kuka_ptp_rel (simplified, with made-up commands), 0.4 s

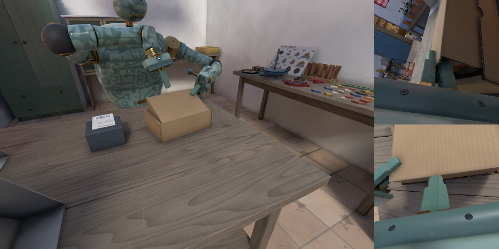R joints 119 18 -89 116 107 -100 130, 500 13 170, 41 18 -89, 4 -98 -17, 0. L joints 59 60 -56 121 92 -20 -86, 550 108 122, 49 -84 -23, -40 2 -92, 6. Torso joints 170. Base. Camera 1139 -308 365, -73 48 -48, 55 83 -1

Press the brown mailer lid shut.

R: PTP_REL {A1 -6.34, A2 -2.11, A3 0.67, A4 -16.50, A5 3.85, A6 -0.91, A7 -14.10}
L: PTP_REL {A1 0.00, A2 0.43, A3 0.14, A4 0.51, A5 -0.55, A6 0.11, A7 0.33}
L: GRIP(21.9)
